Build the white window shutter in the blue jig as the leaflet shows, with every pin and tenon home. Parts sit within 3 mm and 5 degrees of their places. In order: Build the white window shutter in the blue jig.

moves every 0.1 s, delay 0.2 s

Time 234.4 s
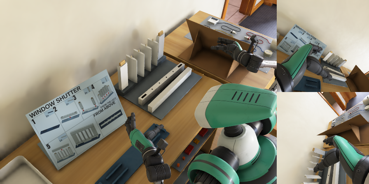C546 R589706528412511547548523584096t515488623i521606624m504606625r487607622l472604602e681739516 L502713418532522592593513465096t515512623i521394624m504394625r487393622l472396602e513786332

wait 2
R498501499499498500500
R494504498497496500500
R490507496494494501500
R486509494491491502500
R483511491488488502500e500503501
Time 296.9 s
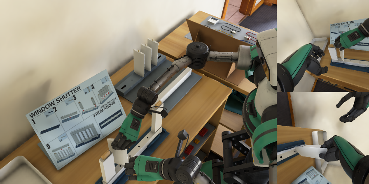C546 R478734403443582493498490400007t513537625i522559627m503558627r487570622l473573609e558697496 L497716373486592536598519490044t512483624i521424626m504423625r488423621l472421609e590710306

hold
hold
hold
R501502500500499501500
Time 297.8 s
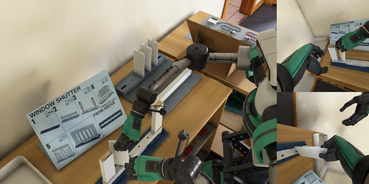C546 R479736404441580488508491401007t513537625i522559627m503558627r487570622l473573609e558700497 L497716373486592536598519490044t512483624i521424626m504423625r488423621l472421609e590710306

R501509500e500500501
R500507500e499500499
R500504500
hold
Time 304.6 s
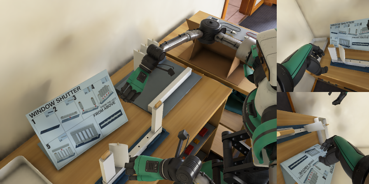C546 R485722459446584506478493403025t512527624i521567625m504568625r487570622l473573609e578691535 L497716373486592536598519490044t512483624i521424626m504423625r488423621l472421609e590711306

R506503556500506498500
R505504556500507498500
R506504556500507497500e522500514
R506503556500506497500e521499512
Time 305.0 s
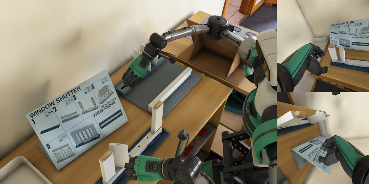C546 R487723483449585511469493405025t512527624i521567625m504568625r487570622l473573609e589693544 L497716373486592537598519490044t512483624i521424626m504423625r488423621l472421609e590711306

R505502556500506498500e521500511
R505503556500507498500
R505503557501507498500
R505503556501507498500
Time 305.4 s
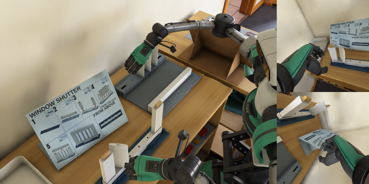C546 R489725506453587515460494408025t512527624i521567625m504568625r487570622l473573609e598693549 L497716373486592536598519490044t512483624i521424626m504423625r488423621l472421609e590710306

R506504556500506498500
R505504555500506498500
R505505555500507498500e504498502
R504505552500506498500
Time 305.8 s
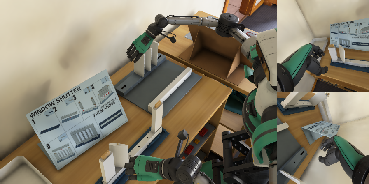C546 R491727530457588520452496413025t512527624i521567625m504568625r487570622l473573609e603695552 L497716373486592536598519490044t512483624i521424626m504423625r488423621l472421609e590711306

R504503544500505498500
R503504534500504498500
R502502519
hold
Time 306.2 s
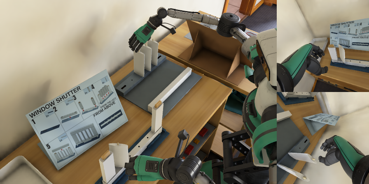C546 R492729552462589523444497417025t512527624i521567625m504568625r487570622l473573609e604695552 L497716373486592536598519490044t512483624i521424626m504423625r488423621l472421609e590710306

R500499500
hold
R500501500
R500510500
R500520500501500501500
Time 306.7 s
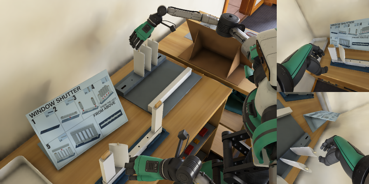C546 R493730557463590524443498418025t512527624i521567625m504568625r487570622l473573609e604695552 L497716373486592536598519490044t512483624i521424626m504423625r488423621l472421609e590710306

R500525500
R500524500
R500521500
R500517500
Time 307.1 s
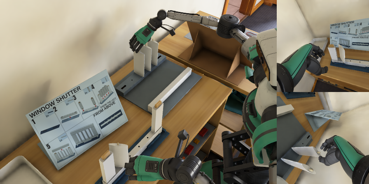C546 R492736557462589524443498418025t512527624i521567625m504568625r487570622l473573609e605697552 L497716373486592536598519490044t512483624i521424626m504423625r488423621l472421609e590710306

R500510500
hold
hold
hold
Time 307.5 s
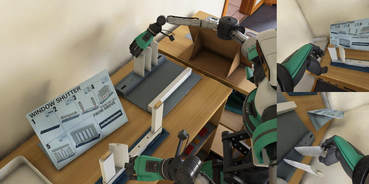C546 R492744557462589524442498418025t512527624i521567625m504568625r487570622l473573609e605699552 L497716373486592536598519490044t512483624i521424626m504423625r488423621l472421609e590710306

Rt501513500i501493500m500493501
hold
Ri500493500m500492500
Rt501505500i499493500m500492499
Rt501507499m501490498
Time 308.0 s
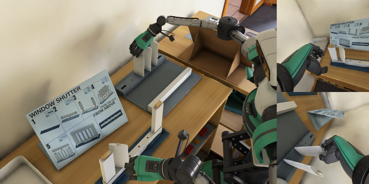C546 R492744557462589524443498418011t512536624i522562625m504562626r487570622l473573609e605699552 L497716373486592536598519490044t512483624i521424626m504423625r488423621l472421609e590710306

Rt502512497i499493499m501490498
Rt503517495i499493499m501489496
Rm501487494
Ri500491498
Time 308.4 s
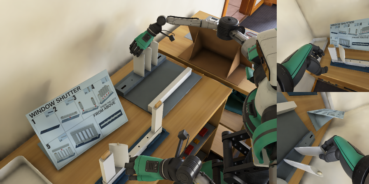C546 R492743557462589524443498418008t512535625i521558626m504558627r487570622l473573609e605699552 L497716373486592536598519490044t512483624i521424626m504423625r488423621l472421609e590710306

Rt503518494
hold
hold
R500496500
R500491500
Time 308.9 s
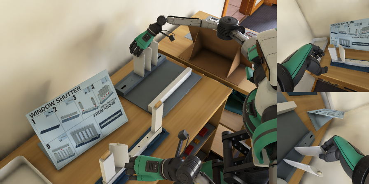C546 R492743557462589524442498418007t514535626i522558627m505557627r487570622l473573609e605699552 L497716373486592536598519490044t512483624i521424626m504423625r488423621l472421609e590710306

R500483500
R500479500
R500475500e499490500
R500476500e498489500
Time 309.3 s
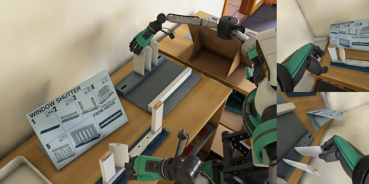C546 R492739557462589524443498418007t514535626i522558627m505557627r487570622l473573609e605698552 L497716373486592536598519490044t512483624i521424626m504423625r488423621l472421609e590710306

R500483500
hold
hold
hold
